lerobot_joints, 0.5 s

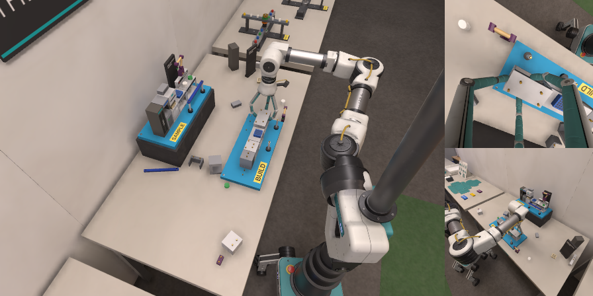R joints 84 119 -77 104 -84 91 94, 253 -610 99, 1 2 -100, 32 95 2, 56, tips 0 -31 198, 30 18 199, -31 18 199. Torso joints 278. Base. Camera 359 336 1084, 6 -60 -80, -100 -6 -3
{"j1.pos": 84.4, "j2.pos": 118.6, "j3.pos": -77.5, "j4.pos": 104.0, "j5.pos": -83.6, "j6.pos": 91.0, "j7.pos": 94.5, "grip.pos": 32, "thumb_x.pos": 0.0, "thumb_y.pos": -31.5, "thumb_z.pos": 198.0, "index_x.pos": 30.5, "index_y.pos": 18.2, "index_z.pos": 198.9, "middle_x.pos": -30.6, "middle_y.pos": 18.3, "middle_z.pos": 198.9, "t1.pos": 277.9, "forward.pos": 0.0, "left.pos": 0.0, "turn_left.pos": 0.0}

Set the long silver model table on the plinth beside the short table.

{"j1.pos": 84.1, "j2.pos": 118.7, "j3.pos": -79.3, "j4.pos": 104.3, "j5.pos": -83.8, "j6.pos": 88.9, "j7.pos": 94.6, "grip.pos": 24, "thumb_x.pos": 0.0, "thumb_y.pos": -20.5, "thumb_z.pos": 195.8, "index_x.pos": 5.7, "index_y.pos": 9.5, "index_z.pos": 192.8, "middle_x.pos": -6.7, "middle_y.pos": 9.6, "middle_z.pos": 192.8, "t1.pos": 277.9, "forward.pos": -0.1, "left.pos": 0.0, "turn_left.pos": 0.0}
